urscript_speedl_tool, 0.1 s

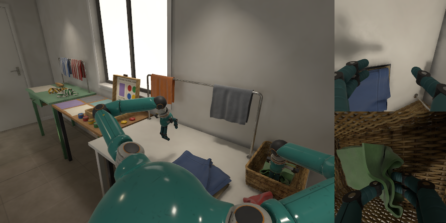R 545 634 738, 29 90 33, -59 44 -67, 4, tips 0 -12 144, 12 9 145, -12 10 145. L 24 513 975, 27 91 32, 60 -42 68, 79, tips 0 49 145, 12 -48 146, -12 -48 146. Base. Camera 695, 0 36 93, 100 0 0

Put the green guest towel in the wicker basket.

speedl(in_tool([0.003, 0.069, 0.025, -0.20, 0.02, 0.00]), a=5) # right
rq_move(255) # right
set_thumb([0.000, 0.000, 0.000]) # right
set_index([0.000, 0.000, 0.000]) # right
set_middle([0.000, 0.000, 0.000]) # right
speedl(in_tool([0.000, 0.000, 0.000, 0.00, 0.00, 0.00]), a=5) # left
rq_move(92) # left
set_thumb([0.000, 0.000, 0.000]) # left
set_index([0.000, 0.000, 0.000]) # left
set_middle([0.000, 0.000, 0.000]) # left
set_base([0.000, 0.000, 0.00])
